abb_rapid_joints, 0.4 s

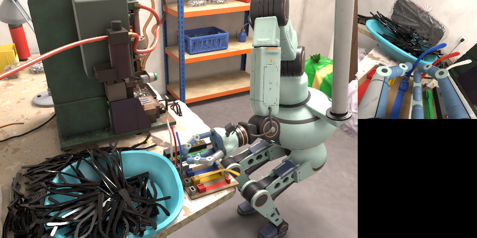R joints -41 32 118 -137 75 -110, 551 280 73, 99 -2 -12, -2 -100 0, 11, tips 0 -21 146, 8 5 147, -9 5 146. Torso joints 50. Base. Camera 848 926 593, -34 -80 -49, -92 40 -3
MoveAbsJ [-40.8,32.4,118.4,-136.8,74.9,-109.6], vmax, fine, tool0;
g_MoveTo 11.3;
Set_thumb [0.0,-21.0,146.3];
Set_index [8.4,5.4,147.1];
Set_middle [-8.6,5.0,146.3];
Set_torso [50.5];
Set_base [0.0,0.0,0.0];

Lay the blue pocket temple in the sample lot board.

MoveAbsJ [-39.9,32.5,117.9,-138.1,74.1,-109.4], vmax, fine, tool0;
Set_middle [-8.7,5.0,146.3];
Set_base [-0.1,0.1,0.0];
